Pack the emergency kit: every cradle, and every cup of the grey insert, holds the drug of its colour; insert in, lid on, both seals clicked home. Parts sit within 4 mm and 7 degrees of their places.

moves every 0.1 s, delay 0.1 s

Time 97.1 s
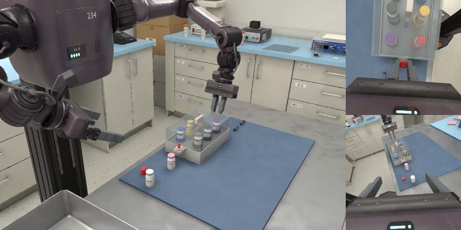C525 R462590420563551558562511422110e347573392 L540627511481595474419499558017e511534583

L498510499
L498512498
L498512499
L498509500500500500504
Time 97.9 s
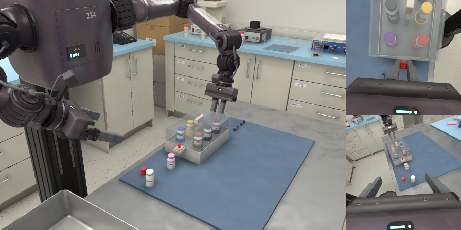C525 R462590420563551558562511422110e347573392 L540629511481595474419499558017e511534583

L499492501
hold
hold
hold
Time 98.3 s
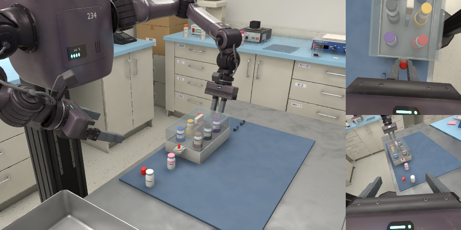C525 R462590420563551558562511422110e346573392 L540628510481595474419500558017e511534583

hold
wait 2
L499500501
L500503501500500500510
L499503501
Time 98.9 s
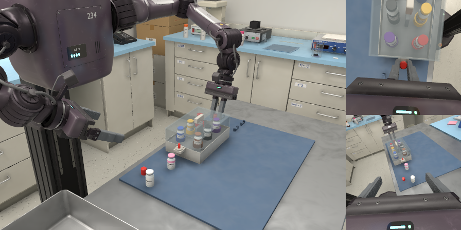C525 R462590420563551558562511422110e346573392 L540628511481595474419500558017e511534583

L499500500
hold
hold
hold
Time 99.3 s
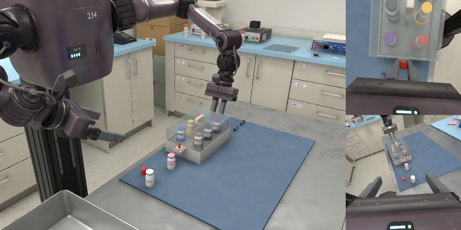C525 R462590420563551558562511422110e347573392 L540629511481595474419500558027e511534583

L499497501
L499487501
L498475500500499500500
L497462497500497500500
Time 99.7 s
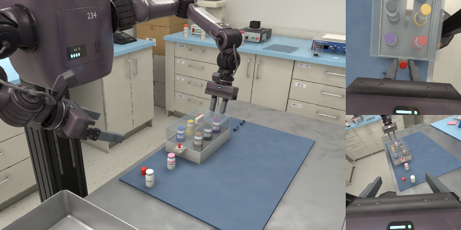C525 R462590420563551558562511422110e347573392 L540627511481595474419499558027e510534584

L493456494500494500500
L483466483501488500500
L473482471501483500503
L469492465500482500500
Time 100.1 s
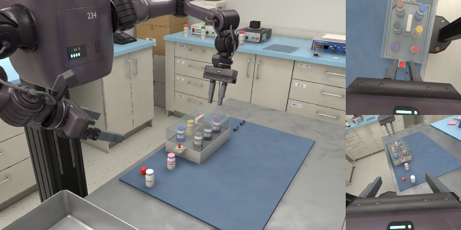C525 R462590420563551558562511422110e347573392 L535610505485595472411499546027e508533587

L467497465500482500506
L467499465500481500500
L467500465500481500503
L468499465499481500500
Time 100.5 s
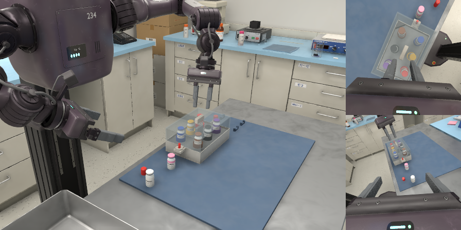C525 R462590420563551558562511422110e347573392 L521609489494595470402500520036e513531581

L467499465499481500503e522486465
L467499465500481500500e525483454
L467500466500481501500e523484444
L467501466500481501500
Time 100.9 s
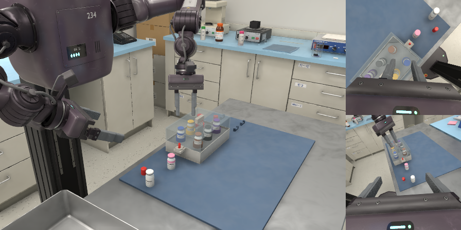C525 R462590420563551558562511422110e347573392 L507609474503595469400500491039e523524561

L468502466500481500500
L468505466500481500500
L468508467500481500500
L468511468500481500500
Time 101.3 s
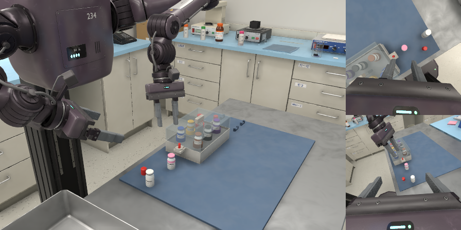C525 R462590420563551558562511422110e347573392 L494611458511595472407500464039e528521529

L469516470500481500500
L473525474500481500500
L478531479500482500500e480511445
L487533488499486500500e482507461
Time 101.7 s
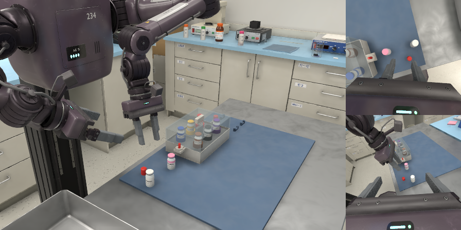C525 R462590420563551558562511422110e347573392 L481620445519595477421501439039e520526500

L495530496499490500500e489510478
L499519501e496510491
Le500504499
L500499502500500500500
